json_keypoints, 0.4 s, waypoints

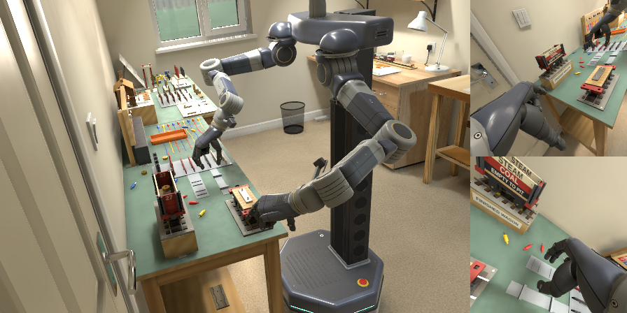R 494 17 125, 0 2 -100, 100 -5 0, 46, tips 15 14 124, 23 75 126, 6 75 125, -10 40 66, -22 39 60. L 435 472 142, 4 -39 -92, -84 49 -25, 72, tips 15 12 123, 15 -106 123, 6 -43 75, -10 -40 66, -21 -39 60. Base. Camera 694 1213 719, -22 -87 -43, -95 29 -11
{"right": {"points": [493.9, 14.2, 244.5, 461.6, 18.9, 124.5, 527.0, 15.4, 124.6], "thumb": [15.0, 14.0, 124.4], "index": [23.4, 74.5, 125.5], "middle": [6.3, 74.5, 125.1], "ring": [-10.2, 40.4, 65.7], "little": [-21.5, 38.9, 59.6]}, "left": {"points": [430.2, 518.4, 252.5, 396.7, 494.1, 130.8, 473.8, 449.0, 153.5], "thumb": [14.9, 12.4, 122.9], "index": [15.1, -105.9, 123.4], "middle": [5.9, -43.5, 74.7], "ring": [-9.7, -40.2, 65.9], "little": [-21.3, -39.3, 59.8]}, "base": [0.0, 0.0, 0.000]}

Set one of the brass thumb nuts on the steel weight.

{"right": {"points": [527.6, -79.0, 244.5, 500.3, -74.7, 124.5, 555.5, -79.4, 124.5], "thumb": [15.1, 23.9, 123.4], "index": [23.4, 69.8, 124.5], "middle": [6.3, 70.0, 124.1], "ring": [-10.3, 40.1, 65.5], "little": [-20.6, 38.9, 58.7]}, "left": {"points": [429.9, 517.8, 252.2, 396.6, 493.9, 130.4, 473.8, 448.8, 153.0], "thumb": [15.1, 12.7, 122.5], "index": [15.7, -105.6, 123.6], "middle": [6.1, -43.8, 74.9], "little": [-21.4, -39.8, 58.2]}, "base": [-0.1, 0.0, 0.000]}
